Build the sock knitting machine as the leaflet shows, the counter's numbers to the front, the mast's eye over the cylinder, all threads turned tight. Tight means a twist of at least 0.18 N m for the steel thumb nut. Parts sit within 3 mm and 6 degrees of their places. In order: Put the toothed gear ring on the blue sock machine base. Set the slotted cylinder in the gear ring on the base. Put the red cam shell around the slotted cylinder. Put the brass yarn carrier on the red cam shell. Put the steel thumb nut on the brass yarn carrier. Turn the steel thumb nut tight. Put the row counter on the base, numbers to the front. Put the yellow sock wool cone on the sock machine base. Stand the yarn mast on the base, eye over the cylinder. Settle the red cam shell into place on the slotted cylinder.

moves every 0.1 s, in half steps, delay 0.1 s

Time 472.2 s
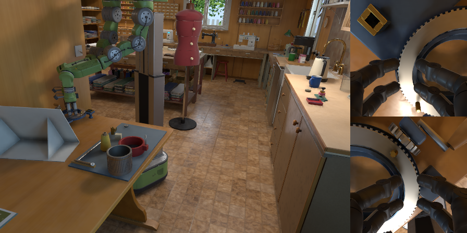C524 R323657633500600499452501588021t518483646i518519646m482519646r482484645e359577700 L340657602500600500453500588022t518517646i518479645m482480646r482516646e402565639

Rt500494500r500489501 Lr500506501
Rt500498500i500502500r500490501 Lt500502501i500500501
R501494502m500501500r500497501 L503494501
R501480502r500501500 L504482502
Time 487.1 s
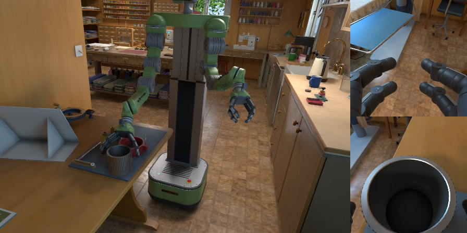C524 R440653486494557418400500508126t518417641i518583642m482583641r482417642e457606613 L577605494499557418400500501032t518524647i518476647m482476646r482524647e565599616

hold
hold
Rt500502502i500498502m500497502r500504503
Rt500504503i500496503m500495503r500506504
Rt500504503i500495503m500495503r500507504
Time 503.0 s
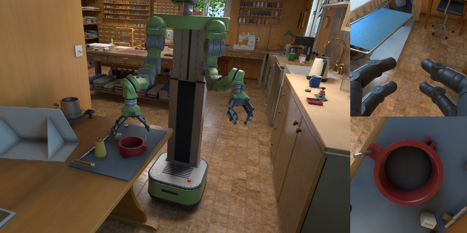C524 R447646528500600500407500463126t519413638i518587638m482587639r482413638e458591605 L576607493498557418400500502032t518524647i518476647m482476646r482524647e564599616

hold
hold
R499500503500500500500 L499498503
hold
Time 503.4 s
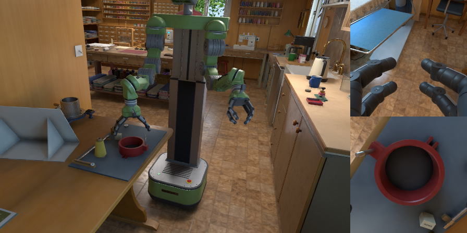C524 R447646528500600499407500462126t519413638i518587638m482587639r482413638e458591605 L576607493498557418400500502032t518524647i518476647m482476646r482524647e564599616

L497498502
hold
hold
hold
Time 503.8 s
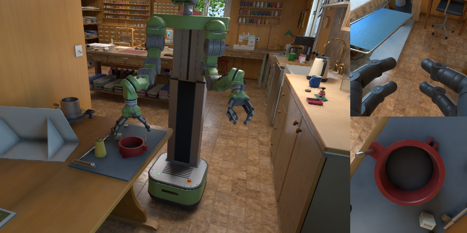C524 R447646528500600500408500462126t519413638i518587638m482587639r482413638e458591605 L576607493498557418400500502032t518524647i518476647m482476646r482524647e564599616

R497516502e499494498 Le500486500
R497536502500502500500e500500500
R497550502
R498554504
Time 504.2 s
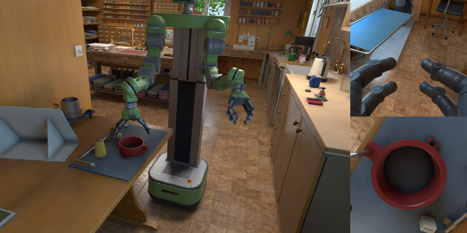C524 R447651528500600500407500463126t519413638i518587638m482587639r482413638e458590605 L576607493498557418400500502032t518524647i518476647m482476646r482524647e564598616

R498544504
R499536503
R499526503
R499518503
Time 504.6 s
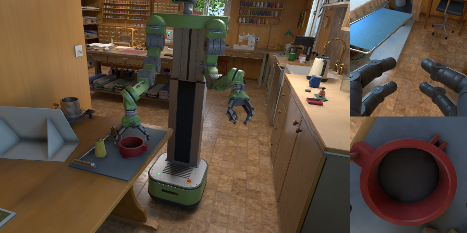C524 R446660528500600500407500463126t519413638i518587638m482587639r482413638e458593605 L576607493498557418400500502032t518524647i518476647m482476646r482524647e564598616

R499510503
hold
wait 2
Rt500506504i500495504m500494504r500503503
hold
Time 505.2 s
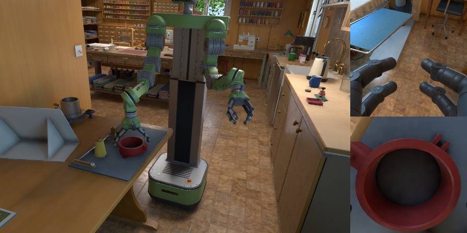C524 R446662528500600500407500463126t519413638i518587638m482587639r482413638e458594605 L576607493498557418400500502032t518524647i518476647m482476646r482524647e564598617

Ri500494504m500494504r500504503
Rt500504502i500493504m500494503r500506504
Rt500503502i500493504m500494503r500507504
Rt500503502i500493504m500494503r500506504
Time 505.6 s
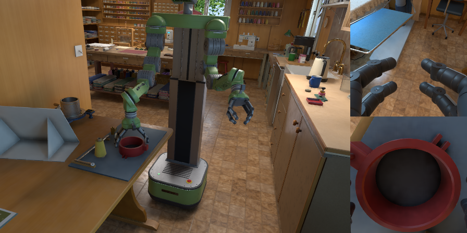C524 R446662528500600500407500463126t519419642i518581643m482580643r482417642e458594605 L576607493498557418400500502032t518524647i518476647m482476646r482524647e564598616

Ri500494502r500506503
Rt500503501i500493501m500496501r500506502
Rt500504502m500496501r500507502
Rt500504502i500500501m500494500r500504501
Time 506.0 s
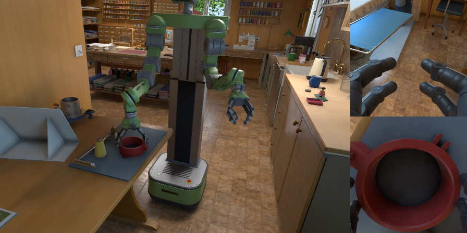C524 R446662528500600500407500463126t519422645i518573646m482574646r482425646e458594605 L576607493498557418400500502032t518524647i518476647m482476646r482524647e564598616

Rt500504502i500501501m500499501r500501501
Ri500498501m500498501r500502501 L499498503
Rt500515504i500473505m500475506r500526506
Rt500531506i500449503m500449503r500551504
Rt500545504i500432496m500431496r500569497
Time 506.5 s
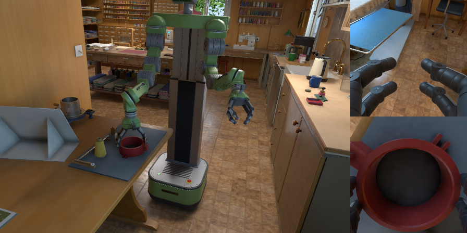C524 R446662528500600500407500463126t519427647i518571647m482571647r482428647e458594605 L576607493498557418400500502032t518524647i518476647m482476646r482524647e564598616

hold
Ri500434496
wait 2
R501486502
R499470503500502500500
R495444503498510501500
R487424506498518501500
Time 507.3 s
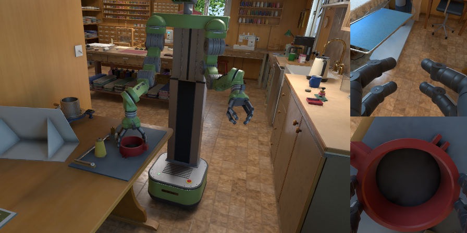C524 R447660528500600500407500463126t519428647i518570647m482569647r482429647e458593605 L575607493498557418400500502032t518524647i518476647m482476646r482524647e564598616

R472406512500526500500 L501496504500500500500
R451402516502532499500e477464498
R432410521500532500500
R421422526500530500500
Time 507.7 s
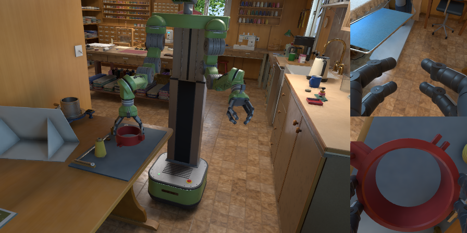C524 R441644530500600499402500479126t519428647i518570647m482569647r482429647e455589606 L576607493498557418400500502032t518524647i518476647m482476646r482524647e564598616

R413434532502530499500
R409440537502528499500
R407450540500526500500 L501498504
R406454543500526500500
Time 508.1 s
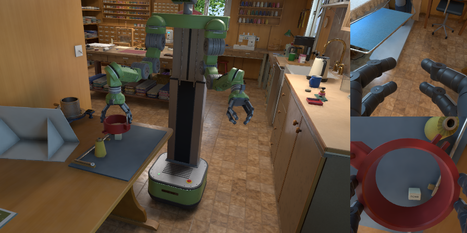C524 R424631535500600500400500500126t519428647i518570647m482569647r482429647e447582608 L575607493498557418400500502032t518524647i518476647m482476646r482524647e564598616

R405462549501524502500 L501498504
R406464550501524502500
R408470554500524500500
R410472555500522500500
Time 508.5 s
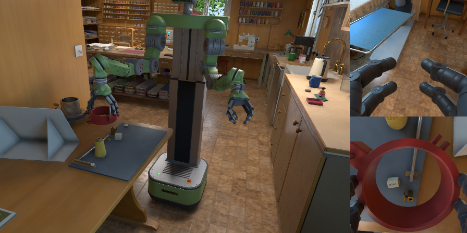C524 R405624544500600500402500518126t519428647i518570647m482569647r482429647e439578612 L575607493498557418400500502032t518524647i518476647m482476646r482524647e564598616

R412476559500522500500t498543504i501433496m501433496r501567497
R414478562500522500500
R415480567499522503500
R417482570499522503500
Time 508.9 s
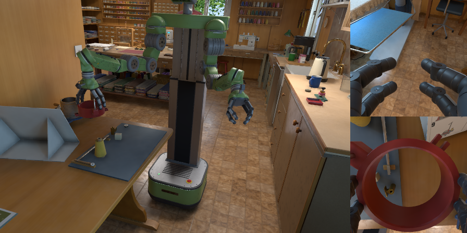C524 R386620555501600500406501534126t519428647i518570647m482569647r482429647e430574617 L575607493498557418400500502032t518524647i518476647m482476646r482524647e564598616

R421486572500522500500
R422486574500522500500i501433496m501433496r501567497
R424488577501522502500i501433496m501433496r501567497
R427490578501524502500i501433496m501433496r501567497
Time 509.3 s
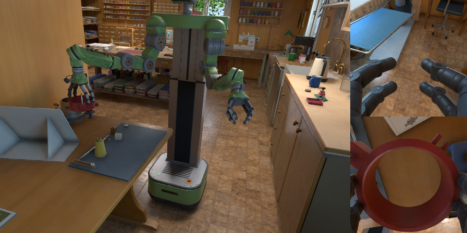C524 R369618570500600500412500548126t519428647i518570647m482569647r482429647e422572624 L575607493498557418400500502032t518524647i518476647m482476646r482524647e564598616

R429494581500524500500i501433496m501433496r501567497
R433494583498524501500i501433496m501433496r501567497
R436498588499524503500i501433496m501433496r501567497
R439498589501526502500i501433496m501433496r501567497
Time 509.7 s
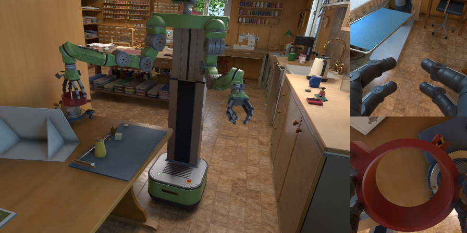C524 R353618586500600500422500562126t519428647i518570647m482569647r482429647e414570631 L575607493498557418400501502032t518524647i518476647m482476646r482524647e564598616

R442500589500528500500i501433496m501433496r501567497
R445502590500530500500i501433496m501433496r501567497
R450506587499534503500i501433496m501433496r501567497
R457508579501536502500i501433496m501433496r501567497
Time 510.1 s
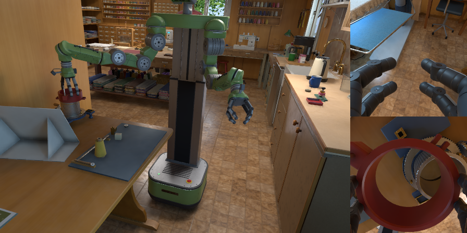C524 R340619604501600500436500576126t519428647i518570647m482569647r482429647e408569639 L575607493498557418400501502032t518524647i518476647m482476646r482524647e564598616

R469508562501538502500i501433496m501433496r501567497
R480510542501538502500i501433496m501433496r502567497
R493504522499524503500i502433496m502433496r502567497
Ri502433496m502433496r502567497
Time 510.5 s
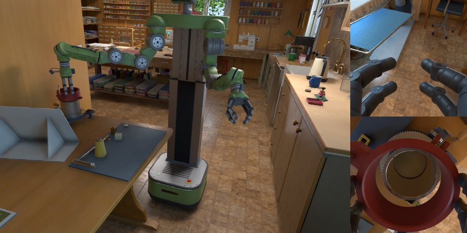C524 R332623617501600501458500591126t519428647i518570647m482569647r482429647e404569645 L575607494498557418400501502032t518524647i518476647m482476646r482524647e564598616

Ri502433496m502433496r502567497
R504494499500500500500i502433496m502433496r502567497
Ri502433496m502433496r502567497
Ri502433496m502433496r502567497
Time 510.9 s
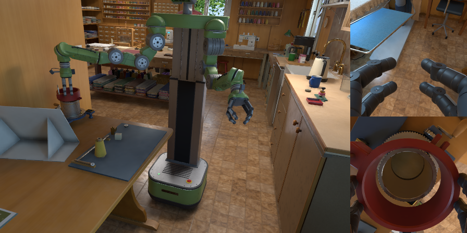C524 R332623618500600501462499592126t519428647i518570647m482569647r482429647e404569645 L575607493498557418400501502032t518524647i518476647m482476646r482524647e564598616

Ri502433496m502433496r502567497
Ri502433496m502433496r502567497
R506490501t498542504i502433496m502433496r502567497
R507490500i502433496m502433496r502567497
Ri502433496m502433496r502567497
